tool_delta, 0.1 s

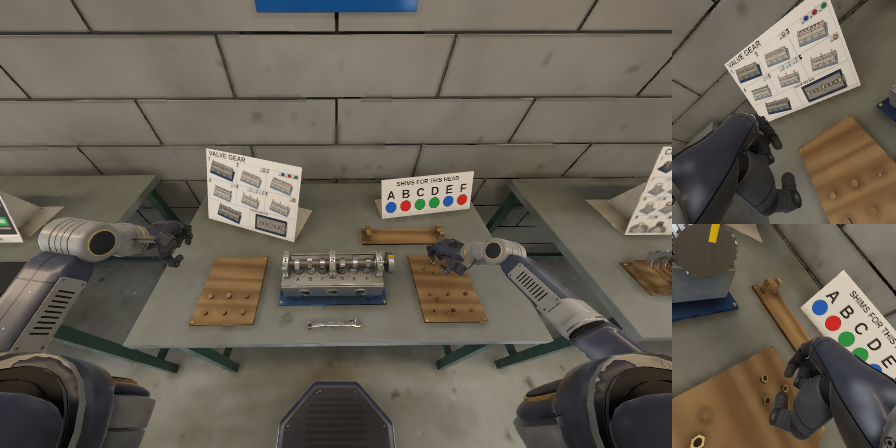R 345 670 402, -1 100 0, -47 0 88, 11, tips 17 28 107, 17 65 108, 7 44 74, -10 40 66, -22 39 59. L -402 500 337, 0 100 0, 1 0 -100, 20, tips 17 -22 106, 17 -72 108, 6 -43 74, -10 -40 66, -22 -39 60. Base. Head 0 49. Camera 743, 0 75 66, 100 0 0

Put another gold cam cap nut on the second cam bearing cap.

R486495527501499498501t500500500i500500500m500500500r500500500l500500500 L500500500500500500501i500499500m500500500r500500500l500500500 B500500500
